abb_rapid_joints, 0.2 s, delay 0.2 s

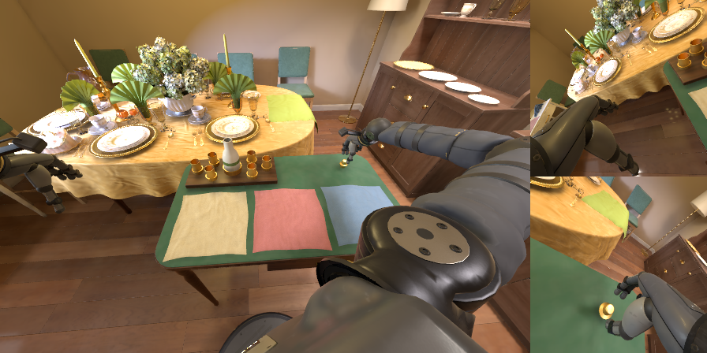R joints 76 103 -95 86 -110 40 -139, 379 -719 862, 0 0 -100, 72 -70 0, 46, tips 15 16 124, 23 78 125, 6 78 125, -10 40 66, -22 39 60. L joints -55 147 51 90 96 -43 41, 640 160 1023, 0 0 -100, -97 26 0, 96, tips 15 12 123, 21 -106 124, 4 -106 125, -13 -107 122, -28 -104 102. Torso joints 642. Base. Head -38 45. Camera 114 -50 1356, 56 -43 -71, -61 -79 0
T_ROB_R: MoveAbsJ [75.6,102.6,-94.7,86.3,-110.1,40.4,-138.6], vmax, fine, tool0;
T_ROB_R: g_MoveTo 46.4;
T_ROB_R: Set_thumb [15.1,16.4,124.4];
T_ROB_R: Set_index [23.4,77.9,125.3];
T_ROB_R: Set_middle [6.2,77.7,125.1];
T_ROB_R: Set_ring [-10.0,40.2,66.4];
T_ROB_R: Set_little [-21.7,38.8,60.0];
T_ROB_L: MoveAbsJ [-55.3,146.6,51.2,90.2,95.6,-43.0,40.9], vmax, fine, tool0;
T_ROB_L: g_MoveTo 96.0;
T_ROB_L: Set_thumb [15.0,12.0,123.1];
T_ROB_L: Set_index [21.1,-105.7,124.2];
T_ROB_L: Set_middle [4.0,-106.2,125.3];
T_ROB_L: Set_ring [-12.6,-106.9,121.5];
T_ROB_L: Set_little [-28.1,-104.4,102.2];
Set_torso [642.0];
Set_base [0.0,0.0,0.0];
Set_head [-37.9,45.0];

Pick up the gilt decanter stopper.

T_ROB_R: MoveAbsJ [73.8,101.3,-97.3,85.5,-112.6,36.4,-134.3], vmax, fine, tool0;
T_ROB_R: Set_thumb [15.3,16.1,124.5];
T_ROB_R: Set_index [23.8,78.0,125.4];
T_ROB_R: Set_middle [6.2,77.5,125.2];
T_ROB_R: Set_ring [-10.0,40.2,66.5];
T_ROB_R: Set_little [-21.1,39.3,59.4];
Set_base [0.1,0.0,0.0];
